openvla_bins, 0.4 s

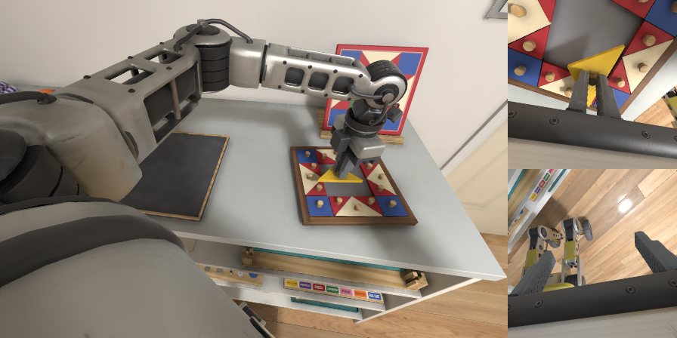R 377 185 77, 0 68 74, 78 46 -43, 110. L 207 3 496, -1 68 74, 18 72 -67, 12. Base. Head 39 47. Camera 1241, 0 -68 -74

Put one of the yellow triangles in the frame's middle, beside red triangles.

128 128 128 128 128 128 255 151 143 127 128 127 126 1 128 128 128 128 128
